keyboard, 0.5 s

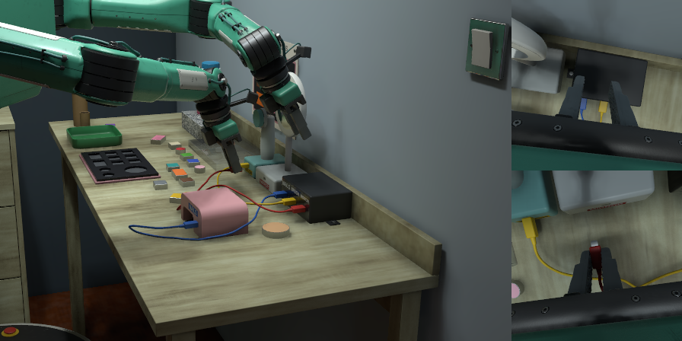R -40 521 1681, 31 94 13, 37 1 -93, 13. L 104 405 1570, 45 87 20, 37 2 -93, 32. Base. Camera 578, 1 30 95, 100 -2 0

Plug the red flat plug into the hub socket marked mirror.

R> d21 f10 s3 x13
